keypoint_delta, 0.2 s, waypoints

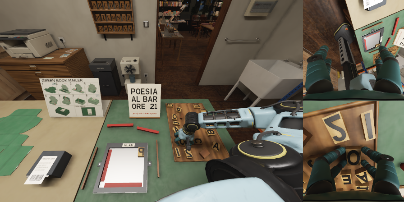R 194 622 274, 0 100 0, -99 0 15, 35, tips 19 -26 131, 19 26 131, -19 26 131, -19 -25 131. L -474 305 -89, 35 92 16, 28 -27 92, 112, tips 19 66 131, 19 -66 131, -19 -66 131, -19 66 131. Base. Camera 654, 0 70 72, 100 0 0

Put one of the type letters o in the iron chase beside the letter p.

R500502499489499503511499500t500506499i500491498m500491498r500510497 L500500500
